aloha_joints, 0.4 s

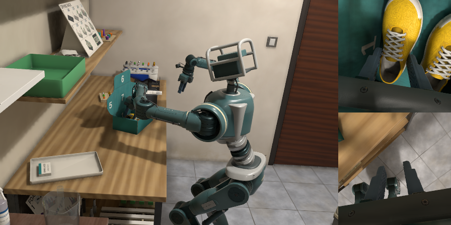R joints 114 61 -89 116 99 -97 55, 423 -258 976, 25 0 -97, 0 -100 0, 30. L joints 91 12 -89 70 72 -84 -23, 605 44 844, 33 5 -94, -93 -15 -34, 45. Torso joints 251. Base. Camera -425 1524 1630, 42 -82 -38, -87 -48 7
[1.587, 0.211, -1.551, 1.214, 1.260, -1.463, -0.398, 0.40, 1.997, 1.071, -1.551, 2.031, 1.719, -1.689, 0.964, 0.28, 0.251, 0.000, 0.000, 0.000]

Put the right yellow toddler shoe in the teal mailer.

[1.578, 0.210, -1.554, 1.213, 1.255, -1.456, -0.396, 0.50, 1.997, 1.071, -1.551, 2.031, 1.719, -1.689, 0.964, 0.28, 0.251, 0.000, 0.000, 0.000]
